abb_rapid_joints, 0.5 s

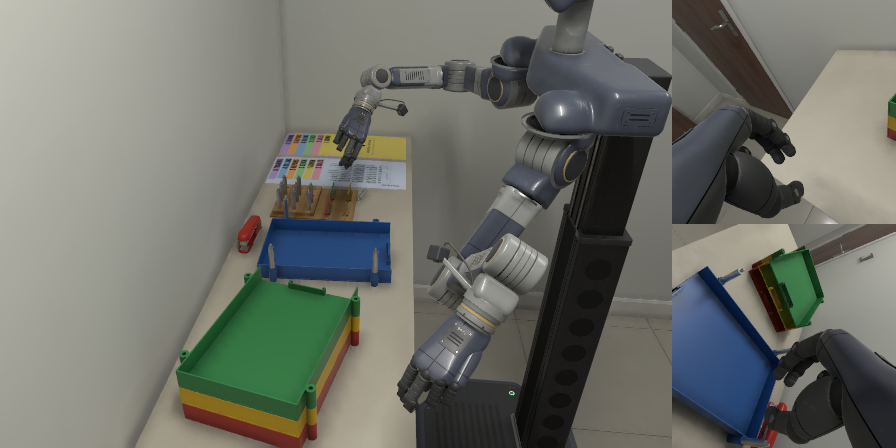R joints 66 79 -85 99 107 -58 -74, 498 -186 234, 42 6 -91, -3 100 5, 29, tips 15 25 124, 24 68 125, 7 69 125, -10 41 66, -21 39 59. L joints 40 42 41 102 0 -101 -24, 320 606 225, 20 -6 -98, -59 -80 -7, 26, tips 16 -26 125, 24 -67 126, 7 -67 125, -10 -40 67, -22 -39 60. Torso joints 673. Base. Camera 383 1202 868, 9 -85 -52, -99 -10 0
T_ROB_R: MoveAbsJ [65.6,79.5,-85.1,98.6,107.0,-57.7,-74.2], vmax, fine, tool0;
T_ROB_R: g_MoveTo 28.5;
T_ROB_R: Set_thumb [14.7,24.8,124.3];
T_ROB_R: Set_index [23.6,67.9,125.1];
T_ROB_R: Set_middle [6.5,68.7,125.0];
T_ROB_R: Set_ring [-9.7,40.6,66.3];
T_ROB_R: Set_little [-21.0,39.4,59.4];
T_ROB_L: MoveAbsJ [39.6,42.2,41.1,101.7,0.1,-101.3,-23.5], vmax, fine, tool0;
T_ROB_L: g_MoveTo 26.1;
T_ROB_L: Set_thumb [15.5,-26.0,124.6];
T_ROB_L: Set_index [23.6,-67.2,125.8];
T_ROB_L: Set_middle [6.8,-67.0,125.2];
T_ROB_L: Set_ring [-9.9,-40.3,66.6];
T_ROB_L: Set_little [-21.6,-39.1,60.1];
Set_torso [672.9];
Set_base [0.0,0.0,0.0];

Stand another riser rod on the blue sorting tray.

T_ROB_R: MoveAbsJ [65.6,79.5,-85.1,98.6,107.1,-57.7,-74.2], vmax, fine, tool0;
T_ROB_R: g_MoveTo 28.4;
T_ROB_R: Set_thumb [14.9,24.8,124.3];
T_ROB_R: Set_index [23.6,67.8,125.1];
T_ROB_R: Set_middle [6.1,68.8,125.0];
T_ROB_R: Set_ring [-9.8,40.6,65.8];
T_ROB_R: Set_little [-20.8,39.5,59.5];
T_ROB_L: MoveAbsJ [26.0,52.4,53.0,94.6,-24.9,-99.5,8.9], vmax, fine, tool0;
T_ROB_L: g_MoveTo 26.4;
T_ROB_L: Set_thumb [15.4,-26.2,124.6];
T_ROB_L: Set_index [23.6,-67.4,125.6];
T_ROB_L: Set_middle [6.8,-66.7,125.1];
T_ROB_L: Set_ring [-9.9,-40.2,66.8];
T_ROB_L: Set_little [-21.3,-39.2,60.3];
Set_base [-0.1,0.0,0.0];
